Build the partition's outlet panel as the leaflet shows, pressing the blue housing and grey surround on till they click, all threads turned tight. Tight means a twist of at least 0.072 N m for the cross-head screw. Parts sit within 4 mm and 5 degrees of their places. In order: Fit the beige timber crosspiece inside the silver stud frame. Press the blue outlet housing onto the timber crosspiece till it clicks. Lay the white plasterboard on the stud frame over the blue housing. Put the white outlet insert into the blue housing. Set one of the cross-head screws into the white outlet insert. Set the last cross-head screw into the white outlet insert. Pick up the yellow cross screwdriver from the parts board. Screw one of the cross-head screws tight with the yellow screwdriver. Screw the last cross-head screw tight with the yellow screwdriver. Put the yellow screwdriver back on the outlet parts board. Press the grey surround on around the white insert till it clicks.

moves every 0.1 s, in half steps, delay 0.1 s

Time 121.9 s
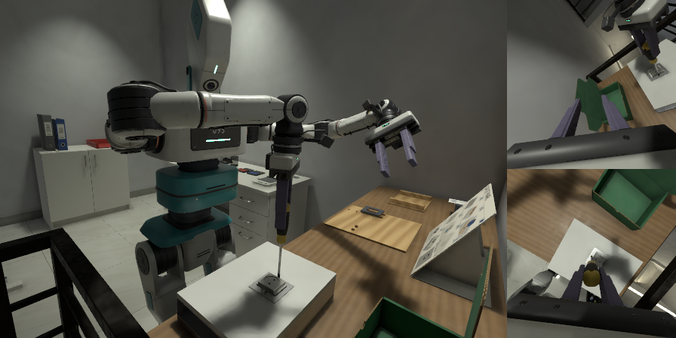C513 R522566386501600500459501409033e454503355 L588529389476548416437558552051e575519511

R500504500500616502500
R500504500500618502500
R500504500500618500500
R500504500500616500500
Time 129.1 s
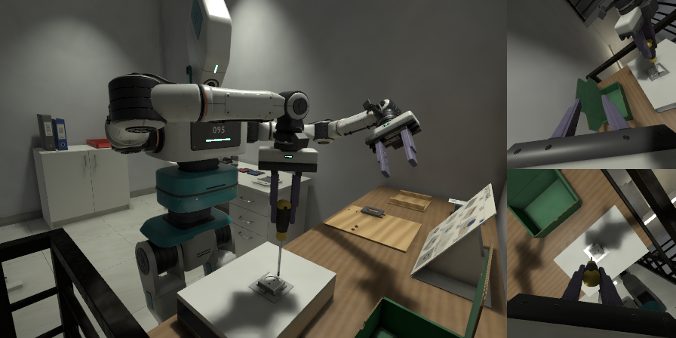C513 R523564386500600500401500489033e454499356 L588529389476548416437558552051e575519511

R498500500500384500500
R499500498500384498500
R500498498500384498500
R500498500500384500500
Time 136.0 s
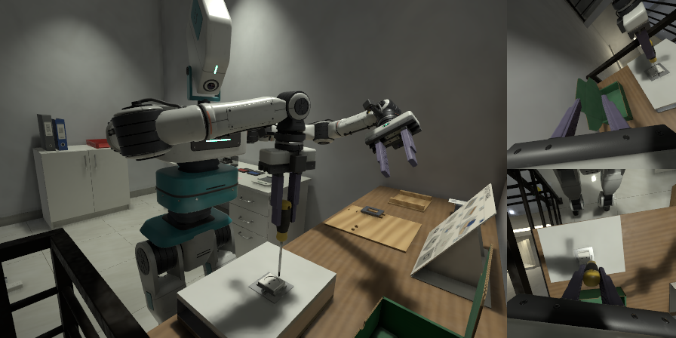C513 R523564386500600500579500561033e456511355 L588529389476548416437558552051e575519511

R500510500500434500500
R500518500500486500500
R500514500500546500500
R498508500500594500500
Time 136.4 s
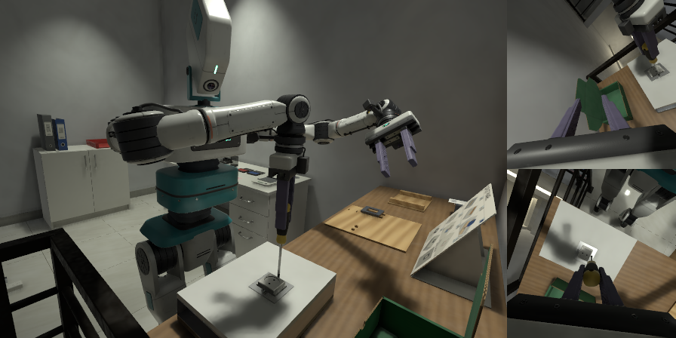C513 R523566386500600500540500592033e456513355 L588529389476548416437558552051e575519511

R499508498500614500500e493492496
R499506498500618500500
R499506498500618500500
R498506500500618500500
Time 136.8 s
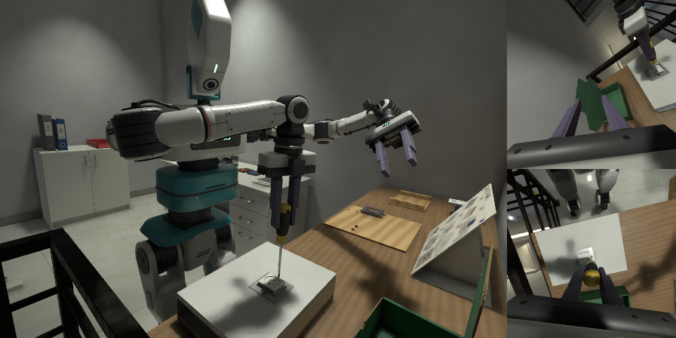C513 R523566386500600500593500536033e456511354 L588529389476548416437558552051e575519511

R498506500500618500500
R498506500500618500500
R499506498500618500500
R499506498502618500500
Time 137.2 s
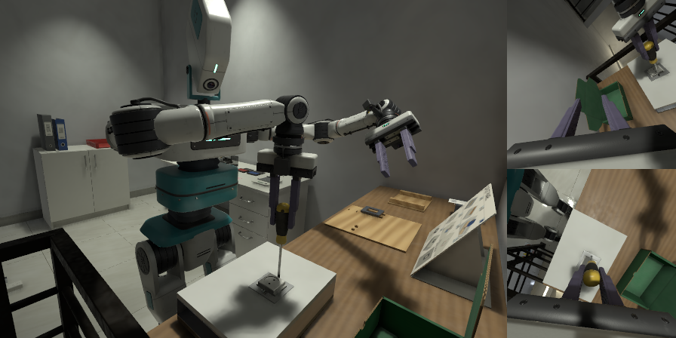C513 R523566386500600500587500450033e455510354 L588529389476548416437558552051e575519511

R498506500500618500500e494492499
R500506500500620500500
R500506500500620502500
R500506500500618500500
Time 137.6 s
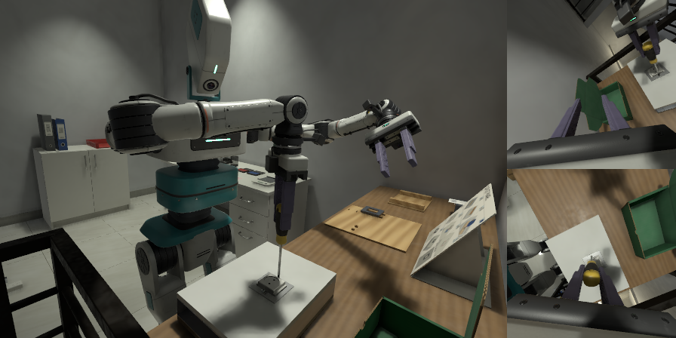C513 R522566386501600500515500401033e454509354 L588529389476548416437558552051e575519511

R500506500500618500500
R500506500500618500500e498486501
R500506500500618500500
R500506500500618500500
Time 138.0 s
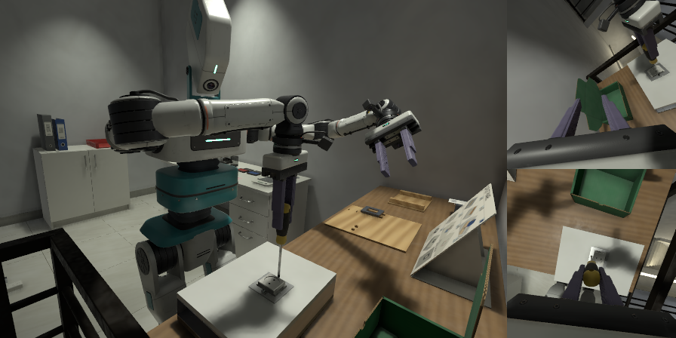C513 R522566386501600500432501426033e454506354 L588529389476548416437558552051e575519511

R500506500500618500500
R502506500500618500500
R502506499501618502500
R500506498502612500500
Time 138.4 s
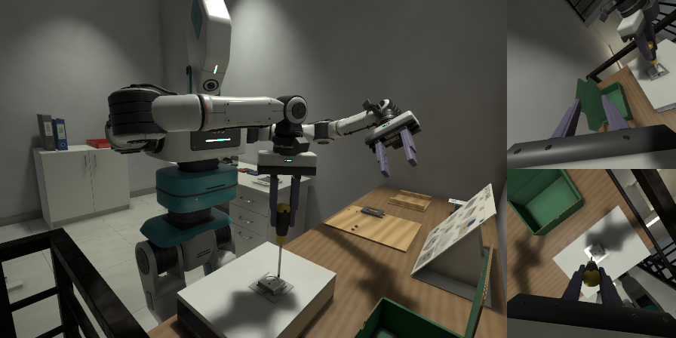C513 R523566386501600500400501506033e454504355 L588529389476548416437558552051e575519511

R500506500500570500500
R500506500500524500500
hold
hold
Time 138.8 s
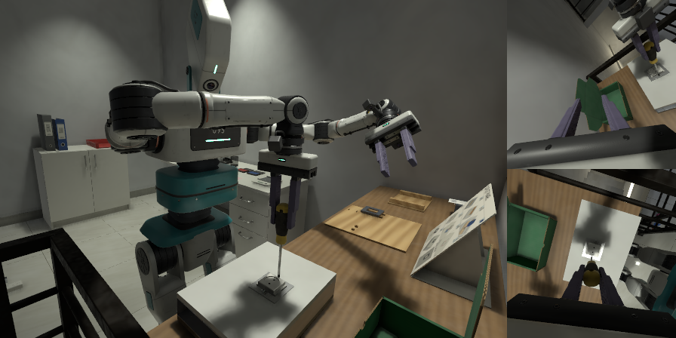C513 R523566386501600500417501556033e454502355 L588529389476548416437558552051e575519511

R500496500
R500486500500494500500
R498486500500452500500
R498494500500406500500
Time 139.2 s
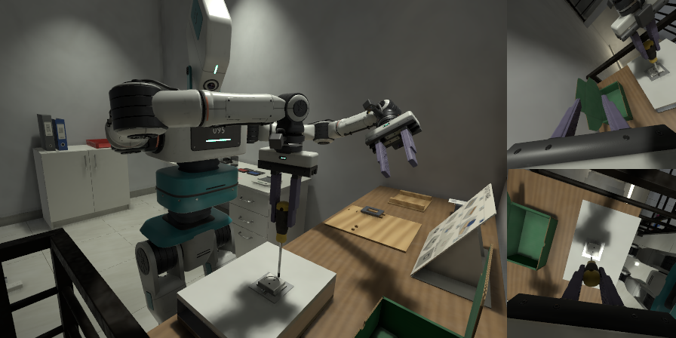C513 R523564386500600500413500550033e454502355 L588529389476548416437558552051e575519511

R498498500500388500500
R498500500500384500500
R498500500500384500500
R499500498498384500500e499506498
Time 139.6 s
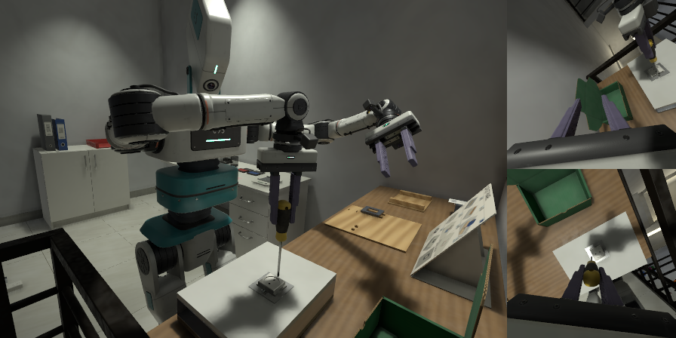C513 R522564386500600500406500467033e454504355 L588529389476548416437558552051e575519511

R500500498500384500500
R500500500500384500500
R500500500500384498500
R500500498500384500500
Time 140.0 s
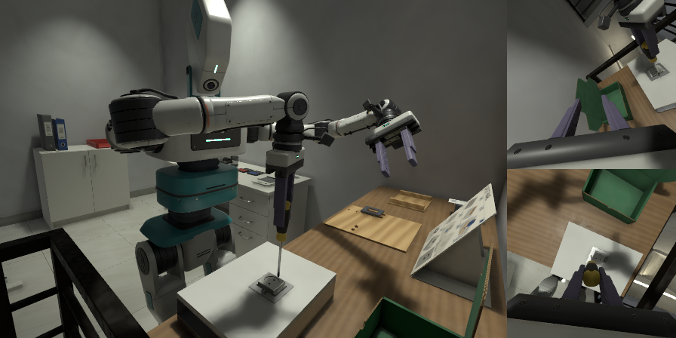C513 R522564386500600500466500406033e455506355 L588529389476548416437558552051e575519511

R500498498500384500500
R500500498500384500500
R500500498500384500500
R502500500500384500500
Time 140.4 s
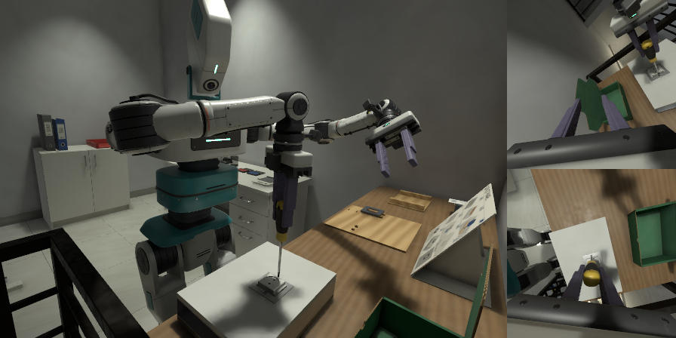C513 R522564385500600500552500415033e455509354 L588529389476548416437558552051e575519511

R502500500500382500500
R502500500500382500500
R502498500500384500500
R500500500500384500500
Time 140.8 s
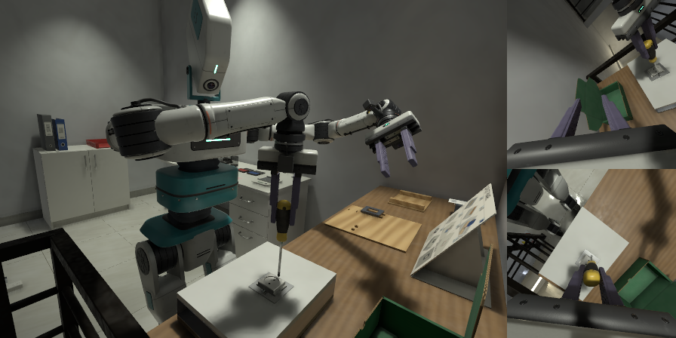C513 R523564385500600501599500488033e456511354 L588529389476548416437558552051e575519511

R500500500500384500500
R502500500500384500500
R501500502500384500500e503498503
R501502502498392500500
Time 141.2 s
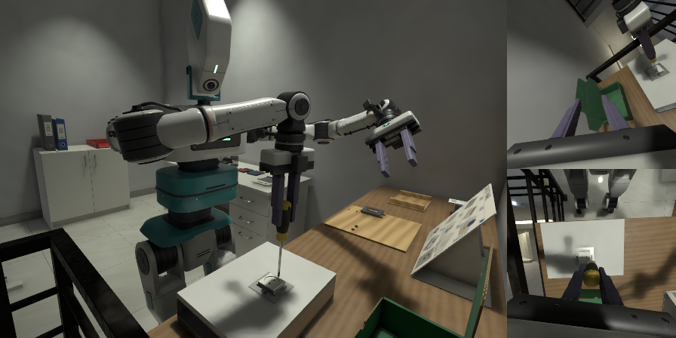C513 R523564386500600501572500570033e456512355 L588529389476548416437558552051e575519511

R500510500500434498500
R500518500500486500500
R500514500500546500500
R500508500500594500500
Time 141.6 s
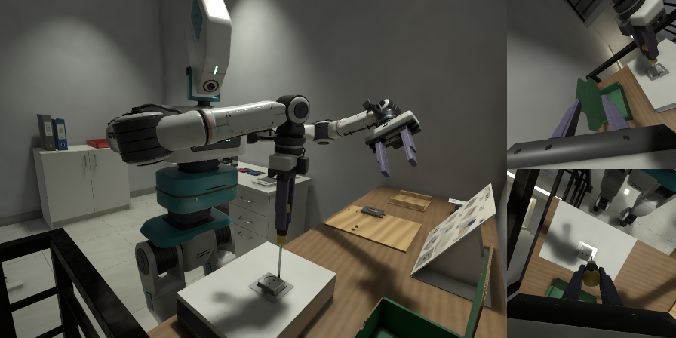C513 R523566386500600500545500589033e456513354 L588529389476548416437558552051e575519511

R499508498500614500500
R499508498500618500500
R499508498500618500500
R499508498500618500500
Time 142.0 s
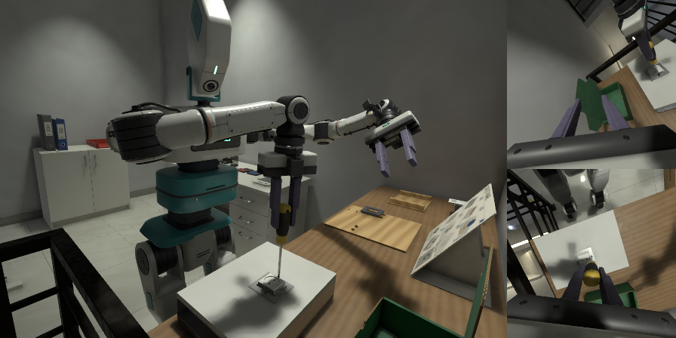C513 R523566386500600500597500525033e456513354 L588529389476548416437558552051e575519511

R498506500500618500500
R498506500500618500500
R498506500500618500500
R498506500500618500500
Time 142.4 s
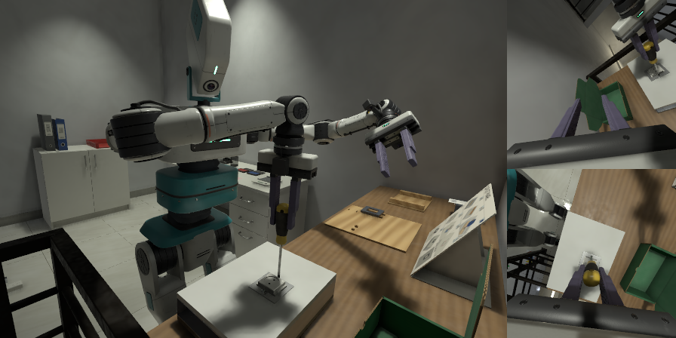C513 R523566386500600500581500441033e455512354 L588529389476548416437558552051e575519511

R498506500500618500500e498490500
R500506500500618500500
R500506500500620500500
R500506500500620500500
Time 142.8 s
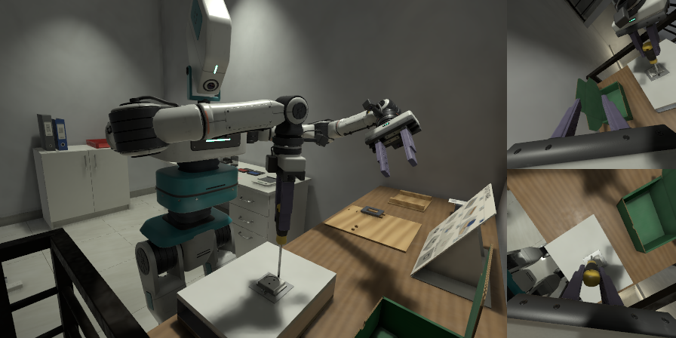C513 R522566386500600500504500400033e455510354 L588529389476548416437558552051e575519511

R500506500500618500500
R500506500500618500500
R500506500500618500500
R500506500500618500500
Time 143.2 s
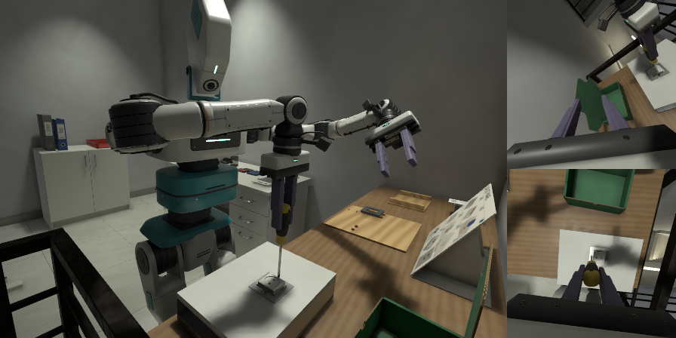C513 R522566386501600500425501434033e455508354 L588529389476548416437558552051e575519511

R500506498500618500500e500486502
R500506498502618500500
R500506498502620500500
R502506500500612502500
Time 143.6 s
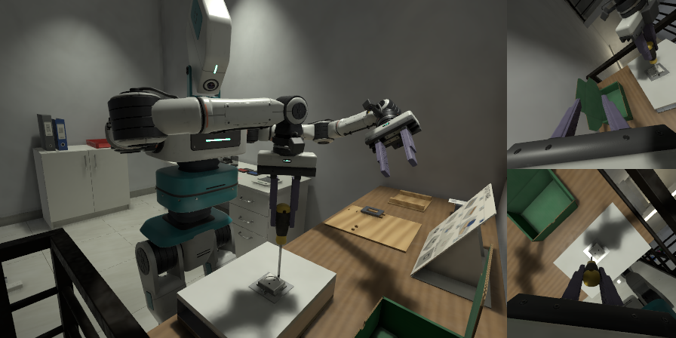C513 R523566386501600500402501517033e454506354 L588529389476548416437558552051e575519511

R502506500500568502500
R500506500500524500500
hold
hold
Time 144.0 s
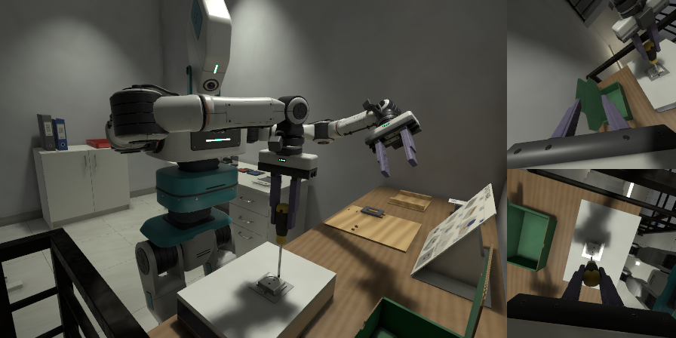C513 R523566386501600500417501556033e455504355 L588529389476548416437558552051e575519511

R500496498
R500486498500494500500
R498486500500454500500
R498494500500412500500
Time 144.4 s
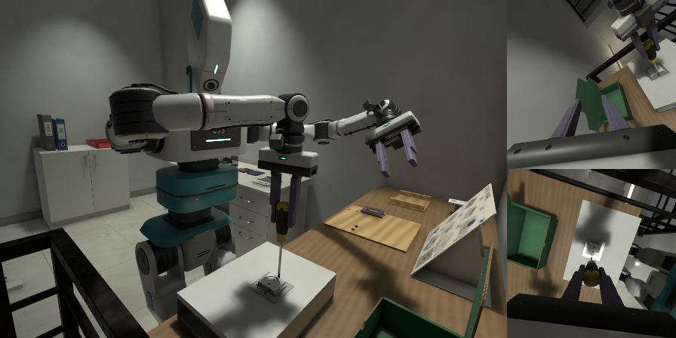C513 R523564386501600500413501550033e454504355 L588529389476548416437558552051e575519511

R498500500500396500500
R498500500500392500500
R498500500500392500500
R500498500500392500500
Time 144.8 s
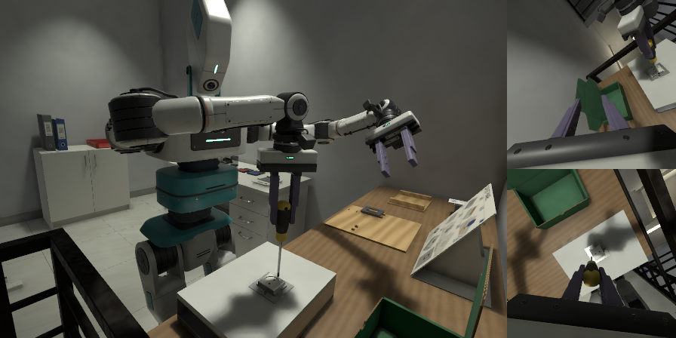C513 R522564386500600501404500473033e454506355 L588529389476548416437558552051e575519511

R500498498498390500500
R500500498498390500500
R500500500500392500500
R500500500500392500500
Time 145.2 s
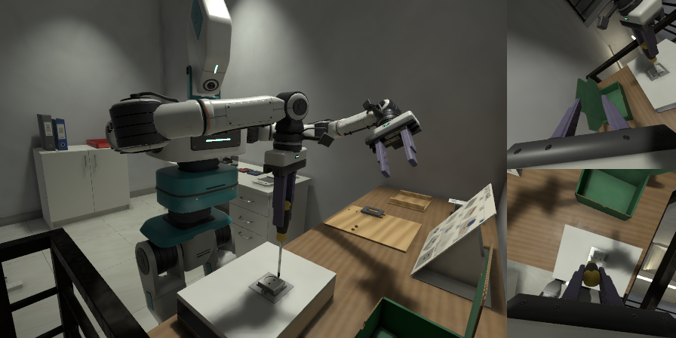C513 R522564386500600500456500410033e455508354 L588529389476548416437558552051e575519511

R500500498500392500500
R500500498500390500500
R500500500500390500500
R500500500500392500500
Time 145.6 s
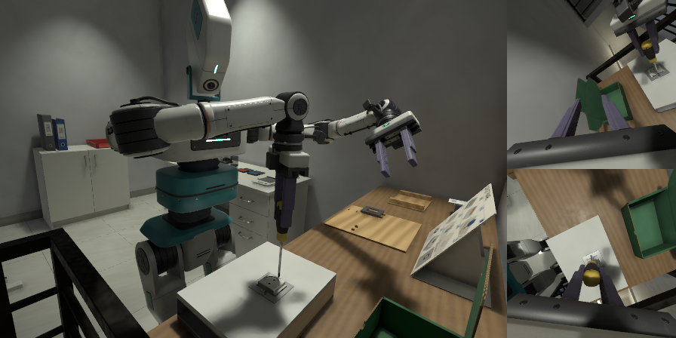C513 R522564385500600500537500407033e455510354 L588529389476548416437558552051e575519511

R500500500500392500500
R500502498500398500500
R500510500500438500500
R500518500500488500500
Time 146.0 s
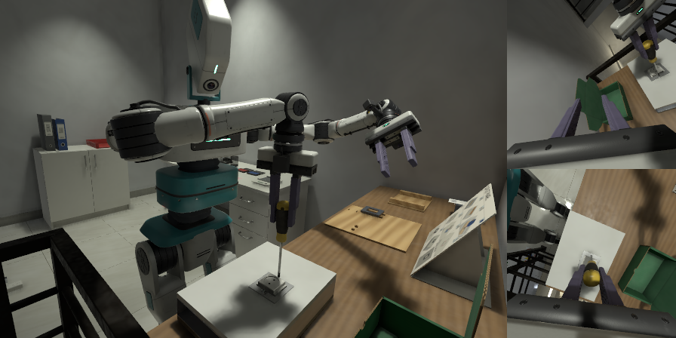C513 R523565385500600500591500459033e455512354 L588529389476548416437558552051e575519511

R500514500500544500500
R500508500500588500500e496490499
R500508500500606500500e496490499
R500508500500610500500
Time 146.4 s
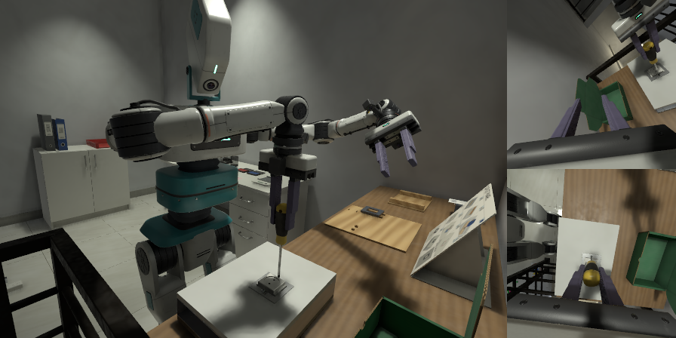C513 R522566386500600500567500426033e455511354 L588529389476548416437558552051e575519511

R500508500500610500500
R500506500500610500500
R500506500500612500500
R498506500500604500500
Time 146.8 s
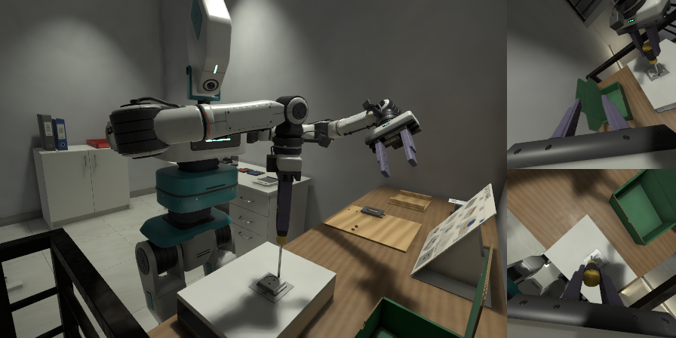C513 R522566386500600500490500400033e455510354 L588529389476548416437558552051e575519511

R498506500500564500500
hold
R500506498500506502500
hold
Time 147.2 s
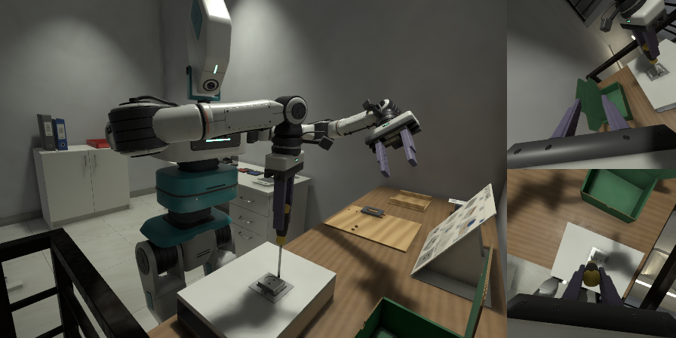C513 R522566386501600500454500411033e455510354 L588529389476548416437558552051e575519511

R499506498500502500500
hold
hold
R500506500500550502500
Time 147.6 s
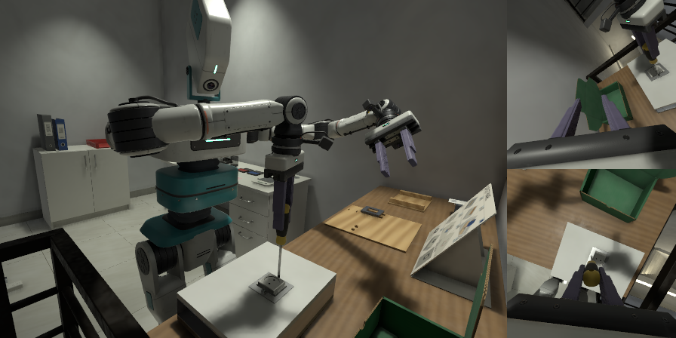C513 R522566386501600500453501412033e454510354 L588529389476548416437558552051e575519511

R500506500500590502500
R500506500500566502500
R500506500500526500500
hold
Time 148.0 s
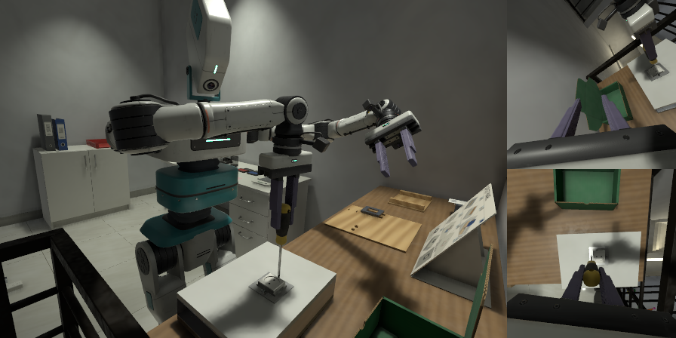C513 R522566386501600500421500439033e455509354 L588529389476548416437558552051e575519511

hold
R500506498500486500500
R499506498500470500500
R499504498500478500500
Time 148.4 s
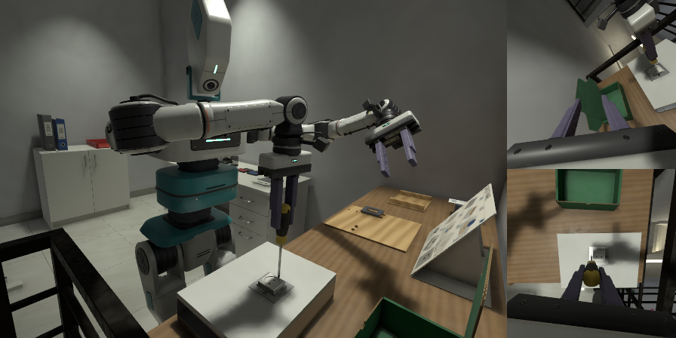C513 R522566386501600500426501433033e455509354 L588529389476548416437558552051e575519511

R500498498500492502500
R500492500
R500482500
R500474500
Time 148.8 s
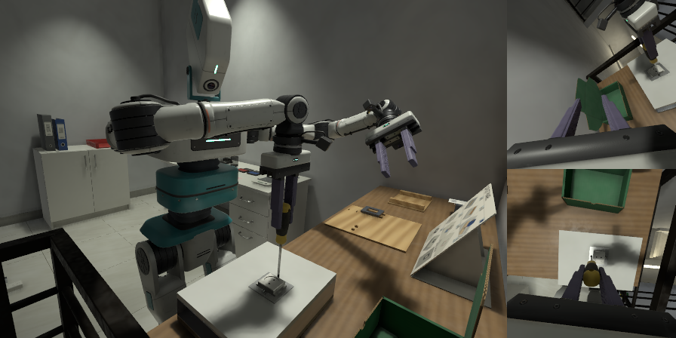C513 R522565386500600500430500428033e455509354 L588529389476548416437558552051e575519511

R500472500
R500482500
hold
hold
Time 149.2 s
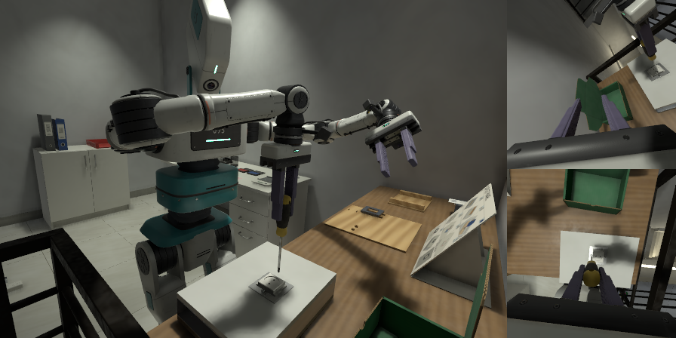C513 R522561386500600500430500428033e455506355 L588529389476548416437558552051e575519511

hold
R481500477
R462500454
R453500446
R458500451500494500500
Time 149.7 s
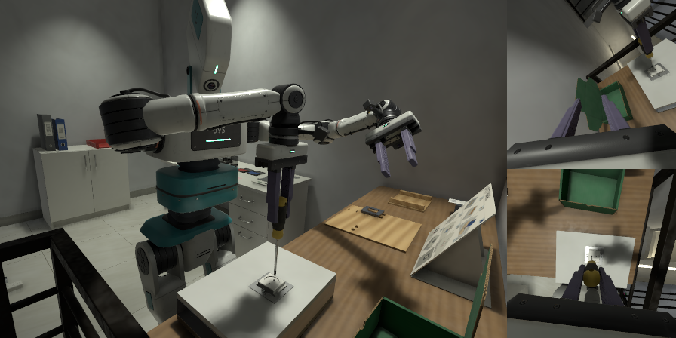C513 R518561381500600500430500428033e450507352 L588529389476548416437558552051e575519511

R476500472500458500500
R492500490500418502500
R498500500500402502500
R502500500500400500500e502500500
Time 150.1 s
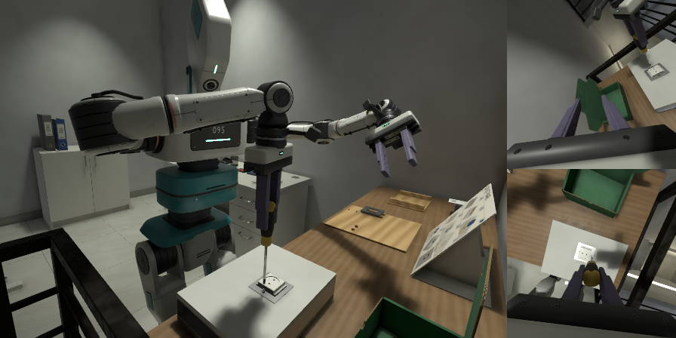C513 R512561374500600500457500410033e443509349 L588529389476548416437558552051e575519511

R500500500500400500500
R500500500500400500500
R500500500500398498500
R500500500500398500500
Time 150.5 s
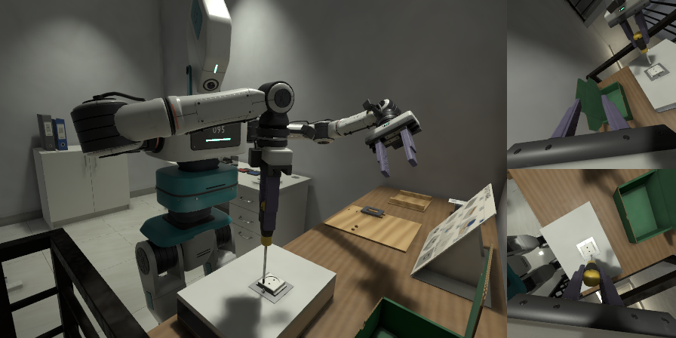C513 R513561374500600500532500405033e444510349 L588529389476548416437558552051e575519511

R500500500500400500500e498486501
R500500500500400500500
R500498500500400500500
R500500500500400500500
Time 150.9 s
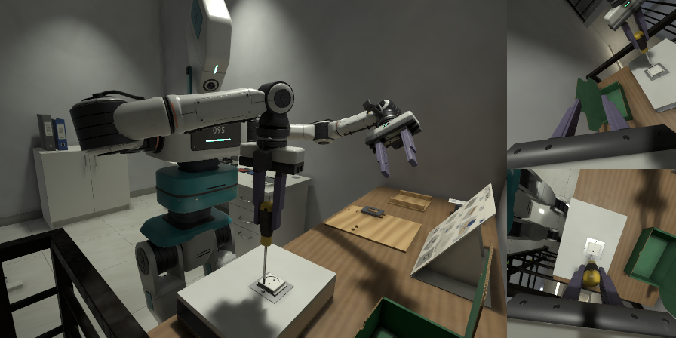C513 R513561374500600500589500455033e443509349 L588529389476548416437558552051e575519511

R500500500500400500500e500500500
R500500500500400500500
R500498500500398500500
R500500500500398500500e498496500
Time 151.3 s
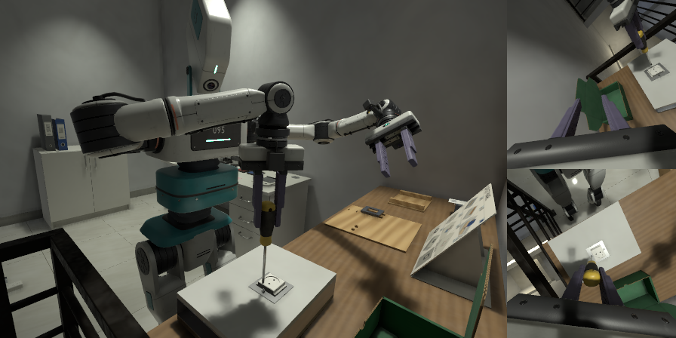C513 R513561374500600500595500530033e444510349 L588529389476548416437558552051e575519511

R500500500498400500500e496484501
R500498500498400500500
R500498500500400500500
R500500500500406500500
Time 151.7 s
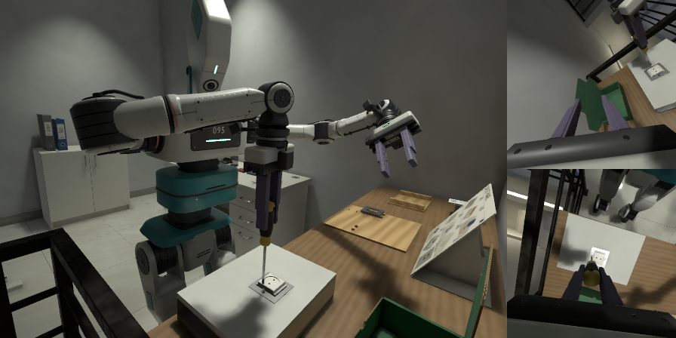C513 R513561374500600500547500588033e443508349 L588529389476548416437558552051e575519511

R500500500500442500500
hold
R500500500500498500500
hold
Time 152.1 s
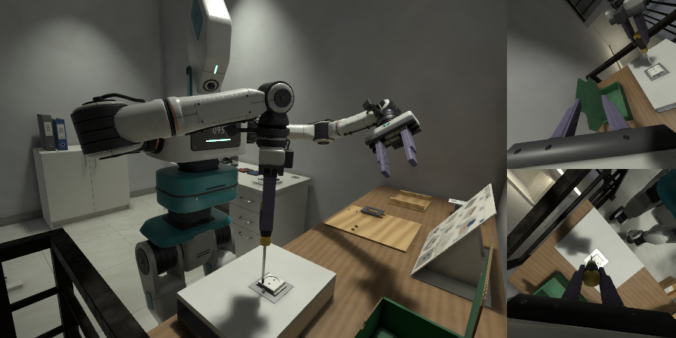C513 R513561374500600500504500600033e444510349 L588529389476548416437558552051e575519511

hold
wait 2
R500508500
R500516500
R500516500
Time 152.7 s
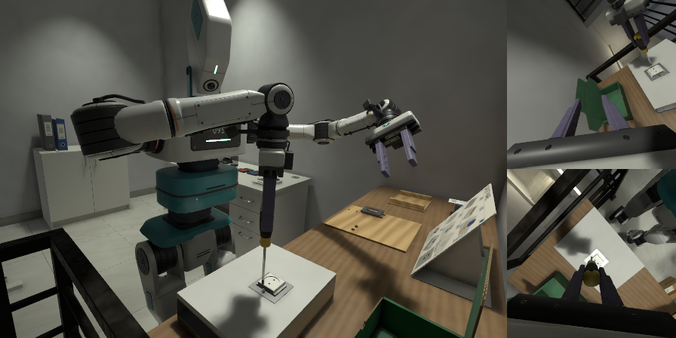C513 R513562374500600500504500600033e444510349 L588529389476548416437558552051e575519511

R502510500
R502508500
R500508500
R498508500
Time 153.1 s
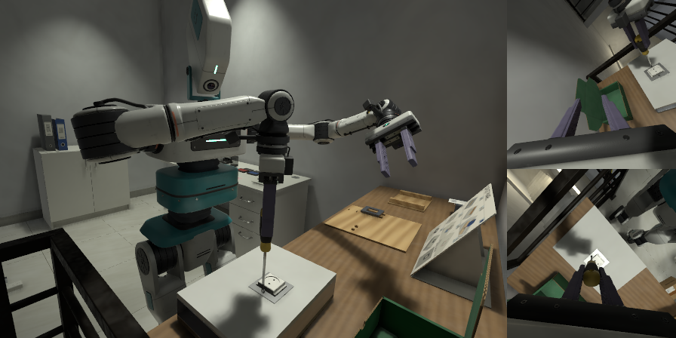C513 R513565374500600500504500600033e444512348 L588529389476548416437558552051e575519511

R500508500500508500500
R500506500500548502500e498496500
R500506500500592502500
R500506500500614500500
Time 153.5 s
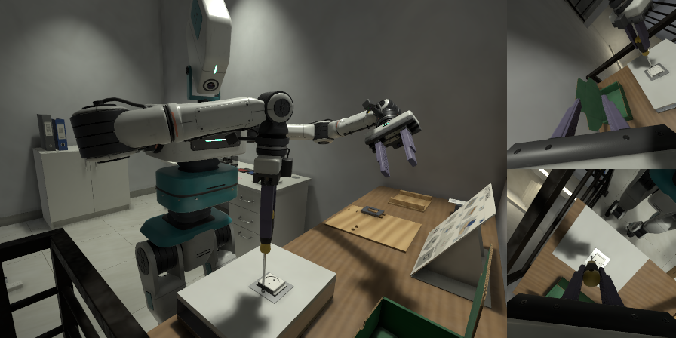C513 R513565374500600500529500596033e443511348 L588529389476548416437558552051e575519511

R498506500500618500500
R499506498502616500500e494492499
R500506498502616500500
R500506500500618500500
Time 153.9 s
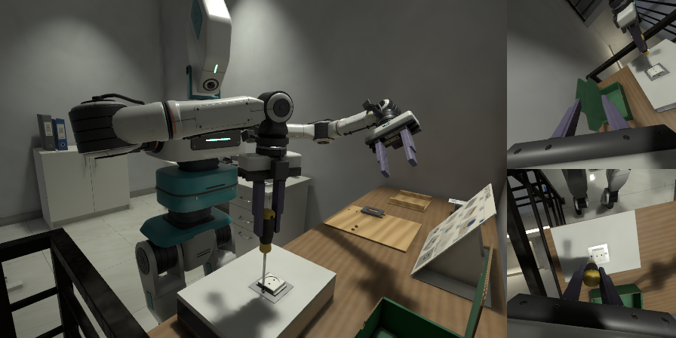C513 R513565374500600500593500538033e443510348 L588529389476548416437558552051e575519511

R500504500500618500500
R500504500500616500500
R500504500500616500500e496488501
R500504500500616500500
